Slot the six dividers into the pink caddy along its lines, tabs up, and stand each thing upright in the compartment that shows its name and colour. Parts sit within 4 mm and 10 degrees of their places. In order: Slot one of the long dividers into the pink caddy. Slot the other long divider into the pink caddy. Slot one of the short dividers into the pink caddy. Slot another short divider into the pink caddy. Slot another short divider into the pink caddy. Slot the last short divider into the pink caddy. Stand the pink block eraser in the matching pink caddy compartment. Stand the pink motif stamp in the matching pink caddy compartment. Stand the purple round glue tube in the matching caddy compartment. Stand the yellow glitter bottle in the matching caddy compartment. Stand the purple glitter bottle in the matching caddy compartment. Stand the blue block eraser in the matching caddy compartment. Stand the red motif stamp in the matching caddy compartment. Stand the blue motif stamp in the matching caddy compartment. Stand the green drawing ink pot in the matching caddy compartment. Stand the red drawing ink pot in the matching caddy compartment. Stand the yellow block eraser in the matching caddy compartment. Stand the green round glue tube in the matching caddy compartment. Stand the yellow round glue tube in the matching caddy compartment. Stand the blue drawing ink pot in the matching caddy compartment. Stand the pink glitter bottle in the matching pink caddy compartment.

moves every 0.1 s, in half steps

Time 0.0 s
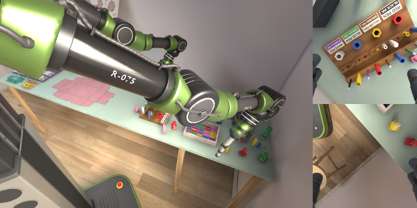C542 R576648346500600500589500546126t500425646i512574647m488574647e516562322 L515647466500600500411500454126t500575645i512426647m488426647e461561431

R496496499t500501500i500499500m500499500 L495496497t500499500i500501500m500501500
R513494503504500491500t500509500i500491500m500491500 L510494506504500491500t500491500i500509500m500509500
R540490513511498475500t500512500i500488500m500488500 L534488521514502478500t500488500i500512500m500512500
R561484515516494462500t500511500i500489500m500489500 L554478537521504466500t500489500i500511500m500511500
R570476509516490455500t500510499i500490499m500490499 L562466547528508461500t500489500i500511500m500511500
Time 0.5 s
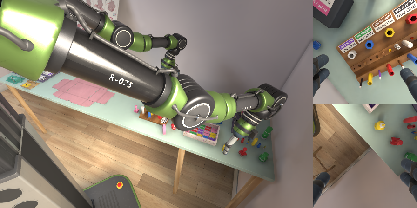C542 R583646348514599506587485547106t500437646i512561647m488561647e514564321 L521646470512599507411514456107t500563646i512439647m488439647e459564430

R561468480514480452500t500511500i500489500m500489500 L552446558536518461500t500489500i500511500m500511500
R544462441505470452500t500511500i500489500m500489500 L534422568545530463500t500489500i500511500m500511500
R516464400495460458500t500512500i500488500m500488500 L498402572555540473500t500489500i500511500m500511500
R490468373485458469500t500511500i500489500m500489500 L462394574563546488500t500489500i500511500m500511500
R468476360477458479500t500511500i500489500m500489500 L426396570567546505500t500489500i500511500m500511500
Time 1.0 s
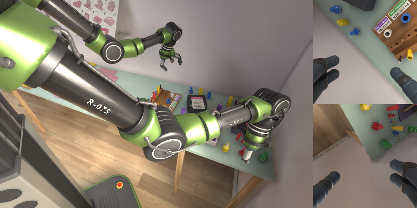C542 R590640333539591513566463566073t500454646i512544647m488544647e499579311 L524628486536587534410542489074t500546646i512455647m488455647e448576423

R453482357473462490500t500511500i500488500m500488500 L402402563566540520500t500489500i500511500m500511500
R441488360473466498500t500512500i500488500m500488500 L385410553559534532500t500489500i500512500m500512500
R432492364473468506500t500512500i500488500m500488500 L374416539550528540500t500488500i500512500m500512500
R421494370476468512500t500512500i500488500m500488500 L370426521539524546500t500495499i500504499m500504499
R414496374478470519500t500513500i500488500m500488500 L366438504526520550500t500483495i500513497m500513497
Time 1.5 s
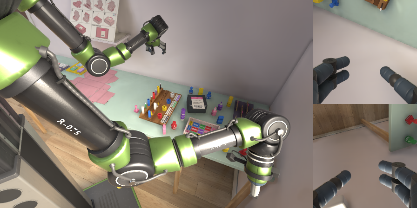C542 R577637304535593506546477586039t500472646i512527647m488527647e482589301 L500610495528578556404517524045t500532645i512469646m488469646e433586415

R405496378481470525500t500513500i500487500m500487500 L366448487513520550500t500495499i500503499m500503499
R400498383486470528500t500502499i500498499m500498499 L363456476505520550500t500486496i500511498m500511498
R393500391491470531500t500511496i500491497m500491497 L363464464497524550500t500505502i500498501m500498501
R390500396495470534500t500505500i500495500m500495500 L360472452486526548500
R395500409499472533500t500510497i500492498m500492498 L359482440477530544500
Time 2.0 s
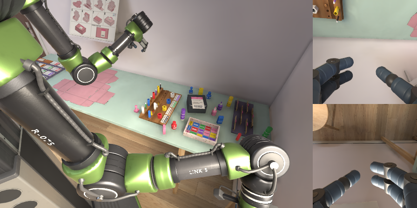C542 R555637280514599504529492595014t500485644i512516646m488516646e468593295 L472602489510584553410485541036t500527645i512474646m488474646e419592407

R406500421503476530500t500518492i500485495m500485495 L361492429468534538500
R423500421503476522500t500499501i500499501m500499501 L372504423462536531500
R436500408503474512500t500503500i500497500m500497500 L386512421460536523500
R444498388501470506500t500490505i500507503m500507503 L406518437469534515500
R444498371502466502500 L424522464483528508500
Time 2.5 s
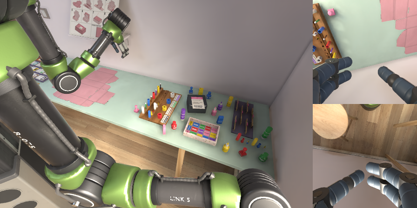C542 R540638261501600508511492599005t500489644i512511645m488511645e459595293 L447604474504596529427483566039t500529645i512473646m488473646e403595396

R442498363502464500500 L447520485495520503500
R439498360502462500500t500497501i500502501m500502501 L470514496
R439506360502462500500
R439516360502462500500 L496502501500502500500
R448534379500466500500 L498500500
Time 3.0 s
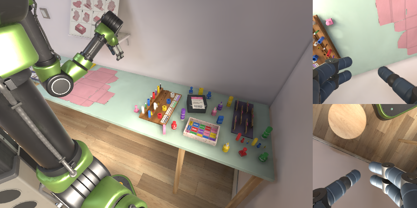C542 R528639232498599511484489598013t500485645i512515647m488515647e455595291 L442606473505596528432483571039t500529645i512473646m488473646e397595391

R461550408500474500500
R475550444500484498500
R487532472
hold
hold
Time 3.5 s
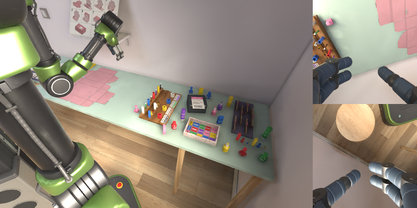C542 R524646222498599511475489596013t500485645i512515647m488515647e456595289 L442606473505596528432483571039t500529645i512473646m488473646e397595391

R498500500498500500500
hold
hold
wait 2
R496496499 L496498499
L494498499
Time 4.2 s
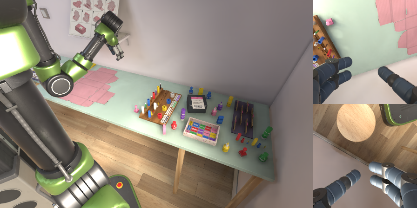C542 R524646222497599510475489596013t500485645i512515647m488515647e456595289 L442606473505596528432483571039t500529645i512473646m488473646e397595391

hold
hold
hold
hold
B502500503
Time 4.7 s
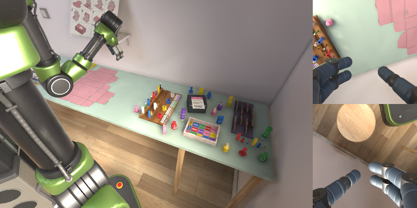C542 R524646222497599510475489596013t500485645i512515647m488515647e456595289 L442606473505596528432483571039t500529645i512473646m488473646e397595391

B507501511
B514502521
B521502532
B528503542
B534505551
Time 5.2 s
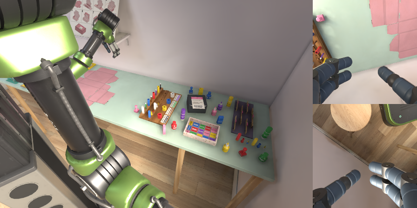C542 R544646242497599510465489593013t500485645i512515647m488515647e467595299 L434606481502596529424483563039t500529645i512473646m488473646e399595394

B539506558
B543506565
B546507571
B549508576
B551509579
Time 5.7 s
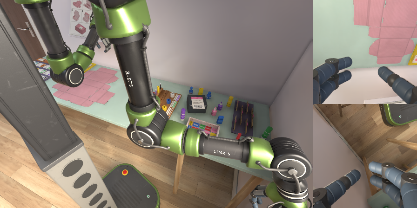C542 R583646297494599509442489581013t500485645i512515647m488515647e492595330 L415606500494596528411483541039t500529645i512473646m488473646e403595406

B552509580
B552508580
B551508578
R496498499 B549508575
B545507570
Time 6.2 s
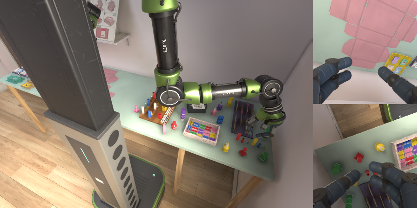C542 R607646368491599506421489560013t500485645i512515647m488515647e511595374 L388606514487596525402483514039t500529645i512473646m488473646e403595420

B541506564
B537506557
B532505549
B526503540
B520502530
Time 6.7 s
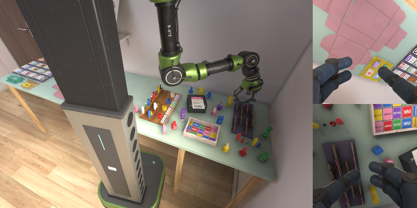C542 R611646416490599505411489544013t500485645i512515647m488515647e515595406 L368606518482596522402483495039t500529645i512473646m488473646e401595429

B513501520
B506501509
hold
hold
hold
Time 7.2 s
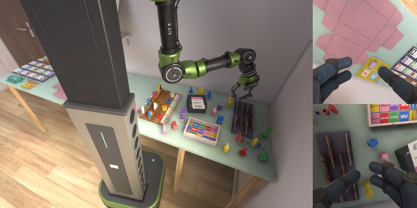C542 R611646422490599505410489542013t500485645i512515647m488515647e515595412 L365606517482596522402483493039t500529645i512473646m488473646e400595431

hold
hold
R498502500 L498504500
R498512498e500512500 L498512498e500512500
R499528496e500530500 L499528496e500530500
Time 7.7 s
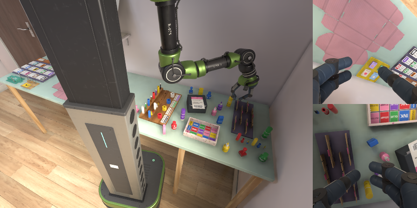C542 R611647422490599505410489542013t500485645i512515647m488515647e516595412 L365607518482596521402483493039t500529645i512473646m488473646e400595431

R499546496e500546500 L499546496e500546500
R500560498e500554500 L499560496e501554496
R500564498e500556500 L498566498e501554494
R500558500e500554500 L498560498e501554496
R498554498e500554500 L498556498e500554498
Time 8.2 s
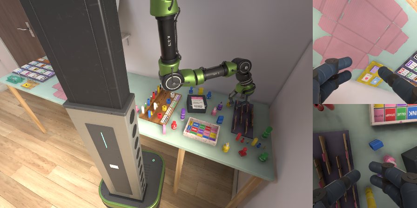C542 R611660422490599505410489542013t500485645i512515647m488515647e516606412 L365619518482596522402483493039t500529645i512473646m488473646e401606430

R498552498e500554500 L500554498e500554500
R498552498e500554500 L500552498e500554500
R498548498e500554500 L500548498e500554502
R500536498e500550500 L498536498e500552508
hold
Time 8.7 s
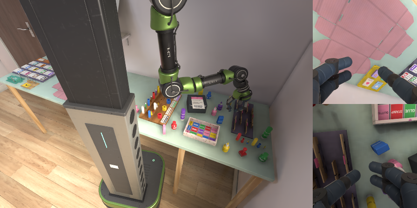C542 R611669422490599505410489542013t500485645i512515647m488515647e516617412 L365629518482596522402483493039t500529645i512473646m488473646e401617431

R500506498
hold
L499500496
hold
hold
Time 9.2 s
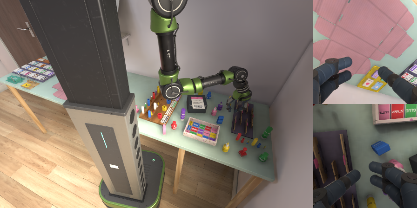C542 R611670422490599505410489542013t500485645i512515647m488515647e516619412 L365630518482596521402483493039t500529645i512473646m488473646e400619431

R523490501
R552484505
R588486509
R609498510
R611508512
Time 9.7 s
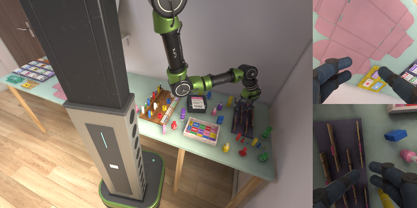C542 R625669424490599505410489542013t500485645i512515647m488515647e528617414 L365630518482596522402483493039t500529645i512473646m488473646e400619431

R605514509
R605528511
R609544510
R592562510
R565570508
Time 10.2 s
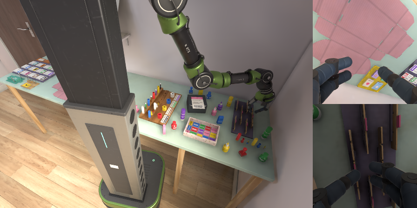C542 R647677426489599505410488542013t500485645i512515647m488515647e551609417 L366630518482596522402483493039t500529645i512473646m488473646e400619431

R533554503
R513530501
R502508500
hold
hold
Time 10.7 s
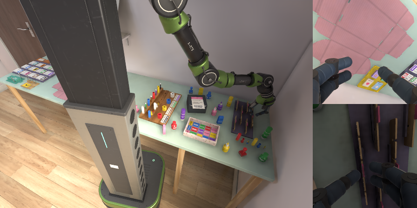C542 R650683426490599505410489542013t500485645i512515647m488515647e557605418 L365630518482596522402483493039t500529645i512473646m488473646e400619431

hold
R502514502
R505530505
R503540505
R500540502
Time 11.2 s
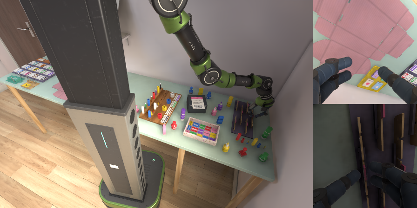C542 R651688427490599505410489542013t500485645i512515647m488515647e559604419 L366630518482596522402483493039t500529645i512473646m488473646e400619431

R498528500
R498514498
hold
Rt500504500i500496500m500496500
Ri500495500m500495500
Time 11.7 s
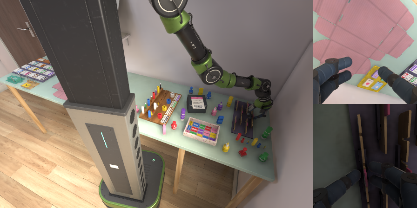C542 R651691427490599505410489542010t500486645i512513647m488513647e561602419 L366630518482596522402483493039t500529645i512473646m488473646e400619431

Rt500505500i500495500m500495500
Rt500505500i500495500m500495500
Rt500505500i500495500m500495500
Rt500505500i500495500m500495500
Rt500506498i500495498m500495498
Rt500518489i500486492m500486492
